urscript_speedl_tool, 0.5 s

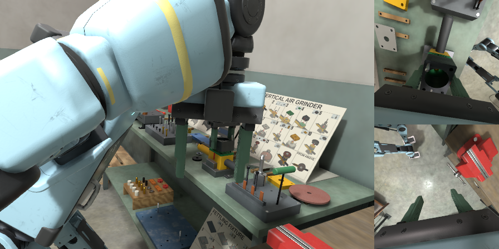R 41 149 354, -1 100 -1, 100 0 -4, 68. L 146 303 962, 0 100 1, -88 1 -48, 58. Base. Camera 407, 2 24 97, 100 -7 0

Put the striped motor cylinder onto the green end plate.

speedl(in_tool([0.000, 0.000, 0.000, 0.00, 0.00, 0.00]), a=5) # right
rq_move(97) # right
speedl(in_tool([0.000, 0.000, 0.006, 0.00, 0.00, 0.00]), a=5) # left
rq_move(144) # left
set_base([0.000, 0.000, 0.000])
